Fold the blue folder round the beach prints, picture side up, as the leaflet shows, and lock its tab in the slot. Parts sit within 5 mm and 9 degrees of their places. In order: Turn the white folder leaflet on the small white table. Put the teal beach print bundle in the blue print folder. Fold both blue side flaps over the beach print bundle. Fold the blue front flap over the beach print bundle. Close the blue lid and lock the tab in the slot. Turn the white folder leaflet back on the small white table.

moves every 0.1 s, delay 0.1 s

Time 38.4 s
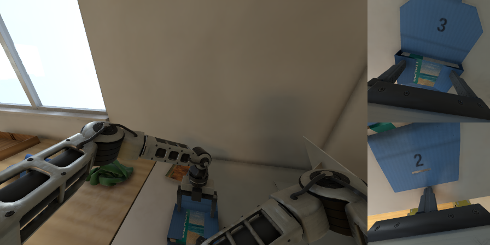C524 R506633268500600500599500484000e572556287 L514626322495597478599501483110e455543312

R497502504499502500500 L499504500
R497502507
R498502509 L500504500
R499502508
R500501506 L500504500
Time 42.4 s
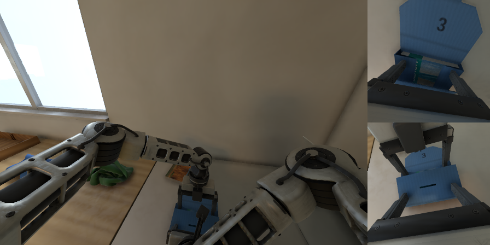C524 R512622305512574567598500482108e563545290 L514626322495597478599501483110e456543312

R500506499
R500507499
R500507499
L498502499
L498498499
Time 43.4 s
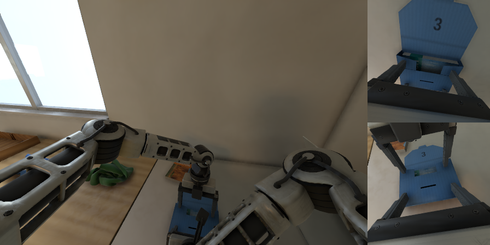C524 R512623305513573567598500482108e563547290 L514623323492598481595502470110e456542312

L503495514503530497496
L503498515503530496500
L503501516502530496496
L503503518502530496500
L504504520502530496496
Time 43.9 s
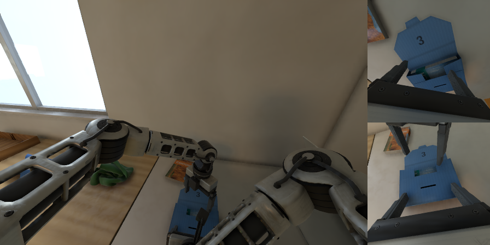C524 R512623305513573567598500482108e563547290 L516622332491599492559499419102e459542312

L505504520501530495500
L505505520500530495496
L504506521500530496500
L503505520500528496500
L502503513500517497500
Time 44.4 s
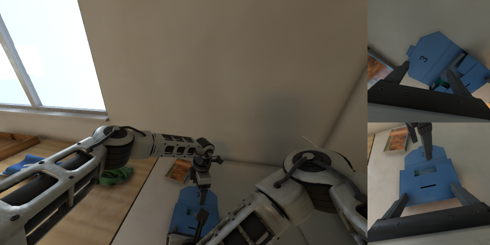C524 R512623305513573567598500482108e563547290 L518624342495600496512497401094e461545311

hold
hold
L500501500500500500500
hold
L500501502500502500496
L501505506499511498500
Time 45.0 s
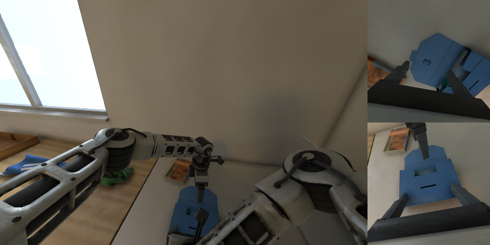C524 R512623305513573567598500482108e563547290 L519625345497600497501497400094e462547311

L502511510498519497500
L502517509499514498500
L502519505
L500515502
L499509501
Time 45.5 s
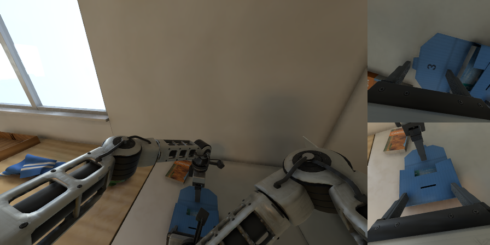C524 R512623305513573567598500482108e563547290 L520631348499600496482495402090e466552309

L500504501
hold
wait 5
L501502499499501500500
L502501498
L501501495
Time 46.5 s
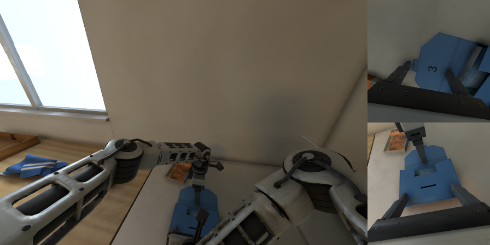C524 R512623305513573567598500482108e563547290 L519633348499600496482496402090e466553309

L500501492
hold
L500500496
L500497496
L500495497
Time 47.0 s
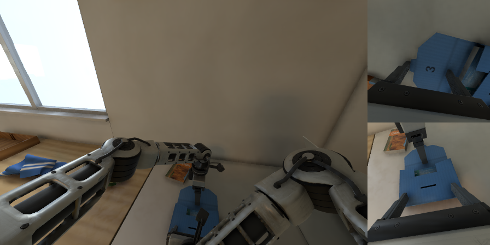C524 R511623305513573567598500482108e563546290 L519633347499600497481497402091e465552310

L500497500
L501501502
L501504502
L500505501
L499503498
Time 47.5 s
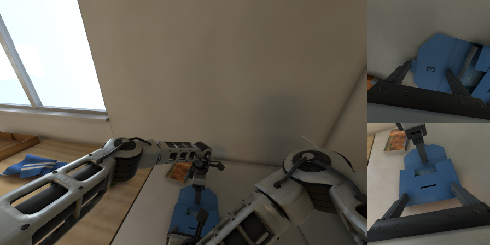C524 R512623305513573567598500482108e563547290 L520633347499600495481495402090e466553309

L499500495
L499496496
L499493496
L499488495
L499484494
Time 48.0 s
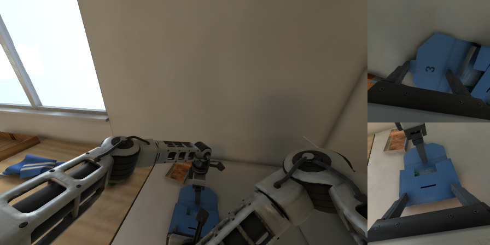C524 R511623305513573567598500482108e563547290 L519630346499600497481497402091e463550310

L498481492
L498481491
L498480490
L498479489e490481502
L497479487
